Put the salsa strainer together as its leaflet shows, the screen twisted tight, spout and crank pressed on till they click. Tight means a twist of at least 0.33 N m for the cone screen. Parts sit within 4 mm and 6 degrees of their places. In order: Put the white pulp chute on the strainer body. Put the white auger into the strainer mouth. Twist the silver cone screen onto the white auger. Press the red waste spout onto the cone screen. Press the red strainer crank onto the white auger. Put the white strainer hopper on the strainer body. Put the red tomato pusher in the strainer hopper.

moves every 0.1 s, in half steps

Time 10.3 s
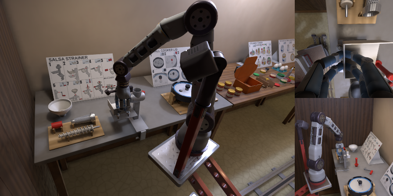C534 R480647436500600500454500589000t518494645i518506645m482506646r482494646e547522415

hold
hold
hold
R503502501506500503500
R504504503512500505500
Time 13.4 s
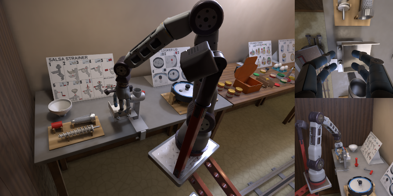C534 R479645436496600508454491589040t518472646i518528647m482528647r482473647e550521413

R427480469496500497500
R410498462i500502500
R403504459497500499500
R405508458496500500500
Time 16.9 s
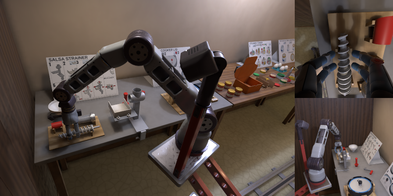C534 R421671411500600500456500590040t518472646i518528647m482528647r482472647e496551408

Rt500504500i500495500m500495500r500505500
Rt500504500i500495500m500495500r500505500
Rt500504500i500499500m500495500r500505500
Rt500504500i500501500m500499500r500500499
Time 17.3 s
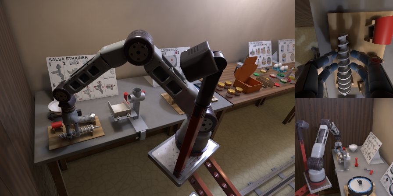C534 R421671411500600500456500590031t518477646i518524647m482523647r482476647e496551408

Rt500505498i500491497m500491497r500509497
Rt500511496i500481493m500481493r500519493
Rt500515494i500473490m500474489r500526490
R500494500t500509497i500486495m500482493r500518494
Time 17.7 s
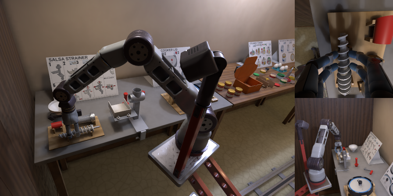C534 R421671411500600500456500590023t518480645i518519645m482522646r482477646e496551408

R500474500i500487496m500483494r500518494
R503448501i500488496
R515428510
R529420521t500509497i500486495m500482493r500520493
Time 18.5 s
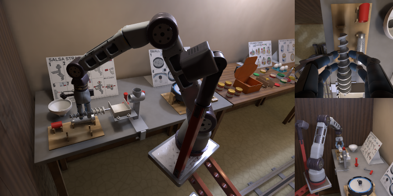C534 R434646420499600500455500589022t518480645i518519645m482521646r482478646e516535412

R575454555
R574468554
R566482544
R556488533
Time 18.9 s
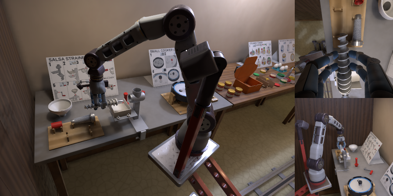C534 R451639432499600500455500589022t518480645i518519645m482521646r482478646e530528415

R548494527
R544498524
R540500520
R531500515
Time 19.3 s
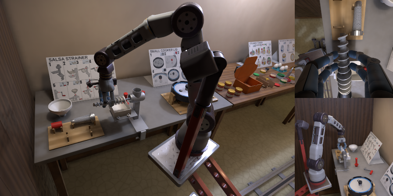C534 R459638436499600500455500589022t518480645i518519645m482521646r482478646e537525416

R521500509
R513500507
hold
hold
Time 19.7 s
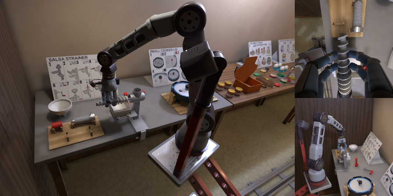C534 R463639438500600500455500589022t518480645i518519645m482521646r482478646e539524416

hold
R509502504501500497500
R517504511503502496500
R524502515503502496500
R527500513
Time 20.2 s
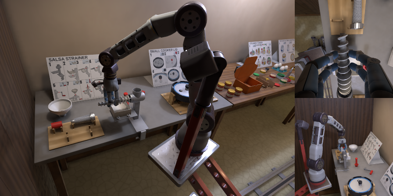C534 R465639440501600501456500590022t518480645i518519645m482521646r482478646e540524417

R535500515
R541500521
R541498521
R537498519
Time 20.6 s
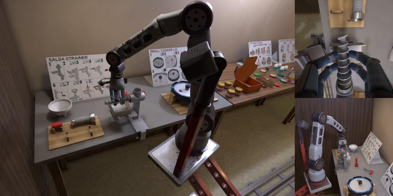C534 R473639443502600501456500590022t518480645i518519645m482521646r482478646e545522417

R534500516
R531500515
R531500515
R528498515
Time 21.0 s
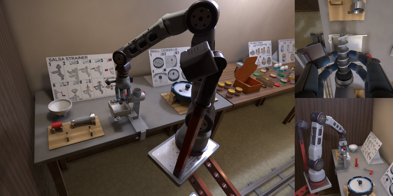C534 R480639447502600501456500590022t518480645i518519645m482521646r482478646e550521417

R518498508
hold
hold
R501500502t500510497i500486495m500481494r500520493
Rt500503499i500495499m500493498r500507498
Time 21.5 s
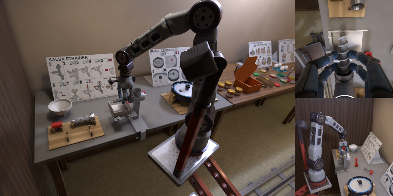C534 R483639448502600501456500590022t518480645i518519645m482521646r482478646e551521416

Rt500499500i500501500m500501500r500500501
Rr500499500
Rt500499500m500501500
Ri500501500r500500499
Rt500497500i500502500m500503500r500498500
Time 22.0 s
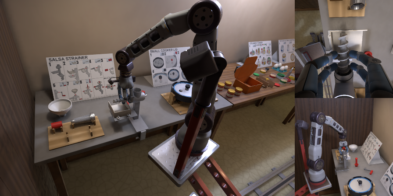C534 R483639449502600501456500590027t518478646i518521646m482524647r482475647e551521416

Rt500492500i500509500m500508499r500494499
Rt500492501i500509501m500508500r500492500
Rm500505500r500495500
Rt500499501r500499501
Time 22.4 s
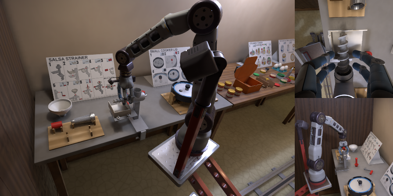C534 R483639449502600501456500590044t518470646i518529646m482531646r482469646e551521416

R497484499t500496500i500505500m500503500r500497500
R491460496t500495500i500505500m500504500r500496500
R470448486
R444452480t500498500r500498500
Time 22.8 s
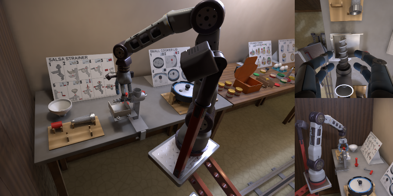C534 R480632447502600501456500590052t518466646i518534647m482534646r482466647e553520415

R421474474498498501500
R407498470i500501500
R401520471
R400534474499500503500
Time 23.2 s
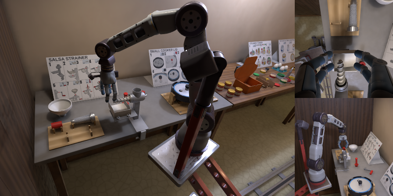C534 R459631441502600501455500589053t518465646i518535646m482534646r482465647e540524417

R404546481
R409554487499498503500
R414558491
R417556492
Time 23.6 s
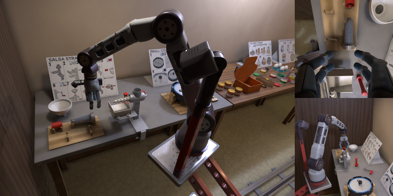C534 R442641438501600500455500589053t518465646i518535646m482534646r482465647e521533419

R429550495
R444542496
R463534499
R479530500
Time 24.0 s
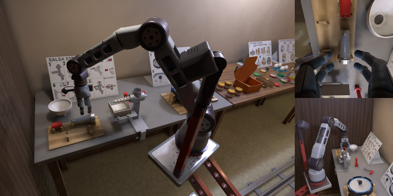C534 R429651437501600500455500589053t518465646i518535646m482534646r482465647e509541420

R491522500
R497516499
R500508500
hold
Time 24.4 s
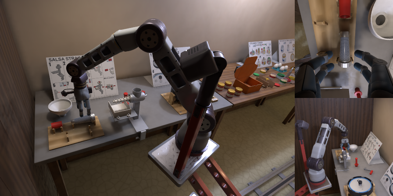C534 R428654437500600500455500589053t518465646i518535646m482534646r482465647e507543420

hold
R498524501500502500500
R496548502
R495558503
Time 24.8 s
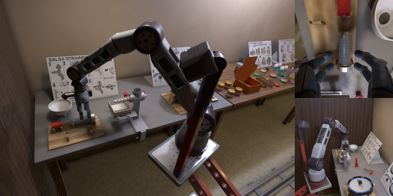C534 R428661437500600500455500589053t518465646i518535646m482534646r482465647e505545421

R496550502
R498542501
R500532500
R500522500
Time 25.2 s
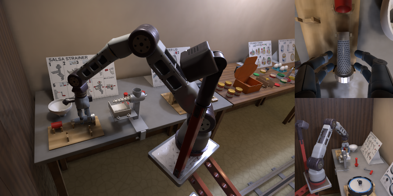C534 R427669438500600500455500589053t518465646i518535646m482534646r482465647e501549422

R500516500
hold
hold
hold
R500502500t500503500i500497500m500497500r500503500
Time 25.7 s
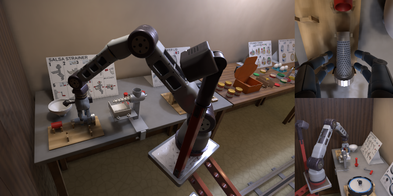C534 R427670438500600500455500589053t518465646i518535646m482534646r482465647e500549422

Rt500505500i500495500m500495500r500505500
hold
Rt500505500i500495500m500495500r500505500
Rt500505500i500495500m500495500r500505500
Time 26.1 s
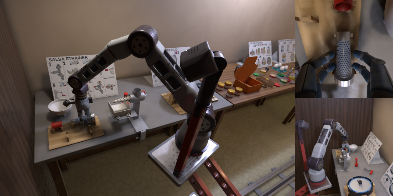C534 R427671438500600500455500589044t518470647i518530647m482530646r482470647e500549422

Rt500505500i500495500m500495500r500505500
Rt500505500i500495500m500495500r500505500
Rt500505500i500495500m500499500r500501500
Rt500505500i500495500m500501500
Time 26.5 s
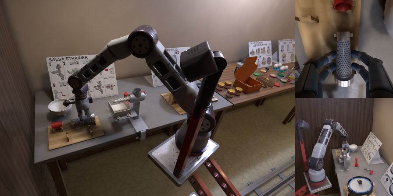C534 R427670438500600500455500589032t518476647i518524647m482527647r482473647e500549422

Rt501500500i500495500
R500496500t500506498i500491497m500489497r500511497
R500474500t500513495i500481493m500479493r500521493
R504446498495502498500t500520492i500474489m500472490r500529489
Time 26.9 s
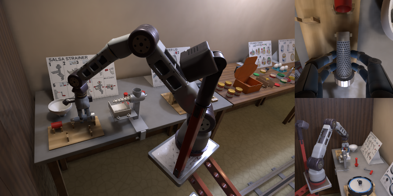C534 R427667437500600500455500589029t518477646i518522646m482525646r482475646e500549422

R514424497479502491500
R529418496462500479500t500518493r500527490
R545426494441498470500r500526490
R556438491423498462500
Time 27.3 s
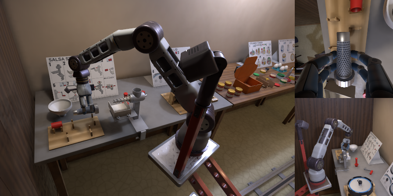C534 R435651435516593468459536584028t519478646i518522646m482525646r482475646e504546427

R558448490416498461500
R556450491421498463500
R556462499436498469500
R556476507453500475500
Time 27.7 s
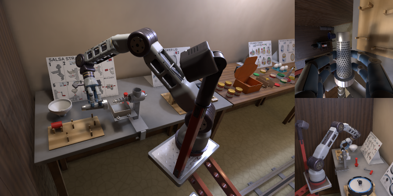C534 R448640433536560429473580554028t519478646i518522646m482525646r482475646e499556441

R555488514469500485500
R552496520482500492500
R552500525490500494500
R549500524493498495500
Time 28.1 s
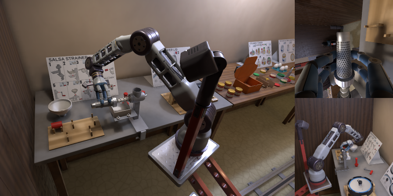C534 R459639437539548422478587543028t519478646i518522646m482525646r482475646e502557447

R541500521494498497500
R532500517
R523500513499500498500
R514500506499500498500
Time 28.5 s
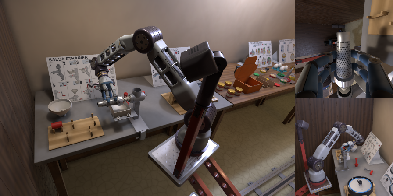C534 R465639440540546421480589541028t519478646i518522646m482525646r482475646e505555449

hold
hold
hold
R514500506497498499500
R529500512496498497500
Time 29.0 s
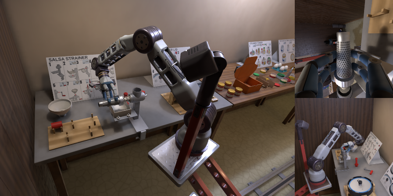C534 R466639441541545420480589540028t519478646i518522646m482525646r482475646e505555450

R538500516496500497500
R538500516496500497500
R531500515
R522500511
